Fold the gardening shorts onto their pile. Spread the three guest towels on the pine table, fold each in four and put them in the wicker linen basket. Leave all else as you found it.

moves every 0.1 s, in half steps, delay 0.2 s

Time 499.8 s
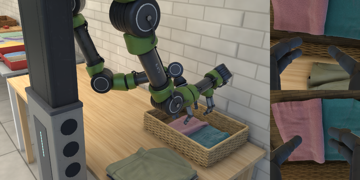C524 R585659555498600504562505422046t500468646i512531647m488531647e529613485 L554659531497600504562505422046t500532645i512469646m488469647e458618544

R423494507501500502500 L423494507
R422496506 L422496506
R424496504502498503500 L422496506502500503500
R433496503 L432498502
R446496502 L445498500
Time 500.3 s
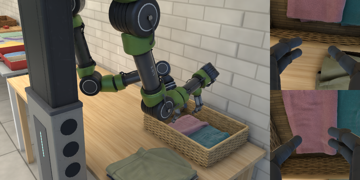C524 R570658557497600505562506422046t500468646i512531647m488531647e520617480 L539658532497600505562506422046t500532645i512469646m488469647e444621545

R467498500 L467498500
R483498499
hold
L497498499
hold
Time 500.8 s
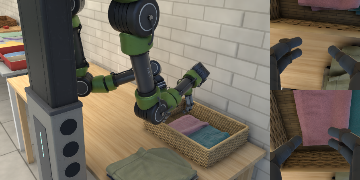C524 R561658557497600506562507422046t500468646i512531647m488531647e516619478 L530658533496600506562507422046t500532645i512469646m488469647e438622545

hold
hold
hold
B499503500
B498508500
B497513500
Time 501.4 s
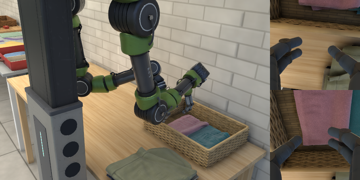C524 R561658557496600506562507422046t500468646i512531647m488531647e516619478 L530658533496600506562507422046t500532645i512469646m488469647e438622545

B495519500
B493525500
B492530500
B491535500
B490539500
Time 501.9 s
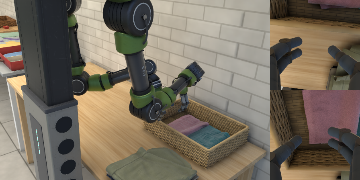C524 R553658563496600506562507422046t500468646i512531647m488531647e506619485 L522658538496600506562507422046t500532645i512469646m488469647e428622552

B489544500
B487548500
B486553500
B485556500
B485559500
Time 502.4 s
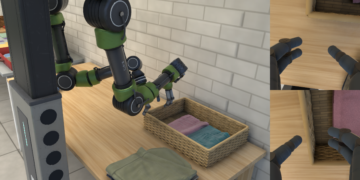C524 R534659577496600506562507422046t500468646i512531647m488531647e486619500 L503658553495600506562507422046t500532645i512469646m488469647e408622567

B483562500
B483566500
B482568500
B482569500
B481570500
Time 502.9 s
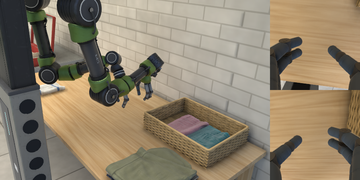C524 R506658598496600506562507422046t500468646i512531647m488531647e458619521 L475658573496600506562507422046t500532645i512469646m488469647e380622588

B481572500
B481573500
B481573501
B481572501
B481571500
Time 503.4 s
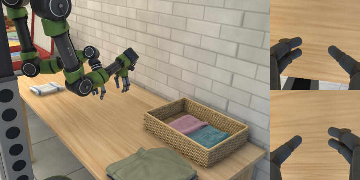C524 R474658621496600506562507422046t500468646i512531647m488531647e426619545 L443658597496600506562507422046t500532645i512469646m488469647e347622612

B482570500
B482569500
B483567500
B483564500
B484561500
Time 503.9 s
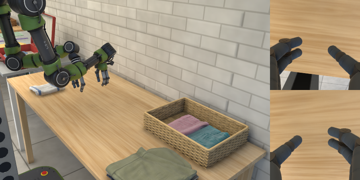C524 R442658645496600506563507422046t500468646i512531647m488531647e394619568 L411658620496600506562507422046t500532645i512469646m488469647e316622635

B484558500
B486555500
B487551500
B488547500
B488542500
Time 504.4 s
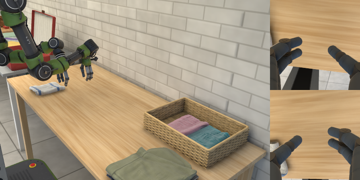C524 R416658665496600506563507422046t500468646i512531647m488531647e369619587 L385658640496600506562507422046t500532645i512469646m488469647e291622654

B490537500
B492532500
B493528500
B494523500
B495517500
